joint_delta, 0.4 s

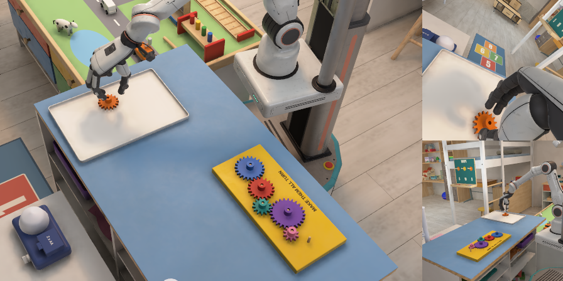R joints -1 14 107 -13 27 3, 689 21 79, -2 0 -100, 100 -7 -2, 39, tips 21 36 177, 33 96 178, 9 96 178, -14 57 94, -30 55 85. Torso joints 377. Camera 949 1374 1455, -28 -58 -77, -93 37 5

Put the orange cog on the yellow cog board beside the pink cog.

R524521483528487459499t500500500m500499500r500500500l500500500
